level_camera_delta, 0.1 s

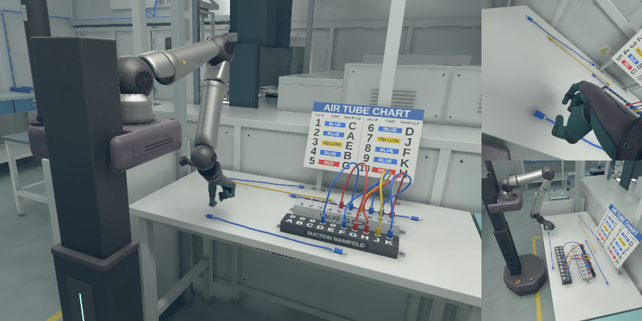R -67 497 1104, -1 100 3, 49 -2 87, 14, tips 18 27 107, 18 68 108, 6 43 75, -10 41 66, -22 39 59. Base. Camera 554, 1 29 96, 100 -2 0

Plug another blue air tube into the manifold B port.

R481505498501497505501t500500500m500500500r500500501l500500500 B500500500
